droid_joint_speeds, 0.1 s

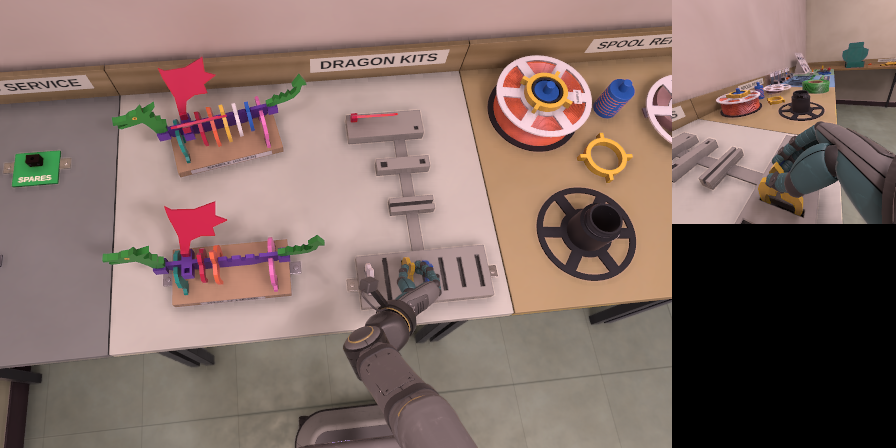R joints 5 6 19 144 80 -49 26, 447 -47 97, 75 0 -66, 0 -100 0, 11, tips 13 28 105, 18 51 106, 3 51 106. Torso joints 503. Base. Camera 213 139 981, 35 -6 -93, -11 -99 3

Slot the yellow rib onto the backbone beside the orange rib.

[0.01, 0.02, -0.01, 0.01, -0.04, 0.00, 0.04, 1.00, 0.001, 0.012, -0.004, 0.000, -0.022, -0.003, 0.000, -0.013, -0.004, 0.000, 0.000, 0.000, 0.00]
